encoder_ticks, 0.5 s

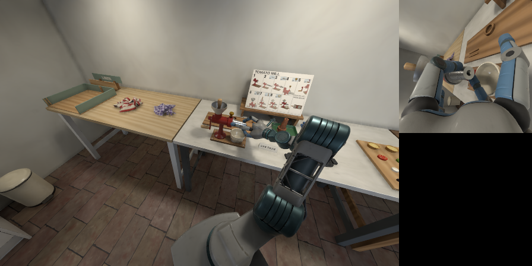R joints 86 -24 31 116 -64 -8 147, 534 -399 151, 95 10 -28, -30 30 -91, 24, tips 0 -21 156, 97 0 155, 0 22 156, -97 0 156. Torso joints 543. Base. Camera 17 130 673, 70 -29 -66, -39 -92 0
3026,1775,2402,3365,1318,1954,3724,24,0,-21,156,97,0,155,0,22,156,-97,0,156,543,0,0,2048

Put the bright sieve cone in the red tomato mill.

3026,1775,2405,3362,1315,1958,3723,46,0,-31,156,115,0,145,0,33,157,-115,0,145,543,0,0,2049
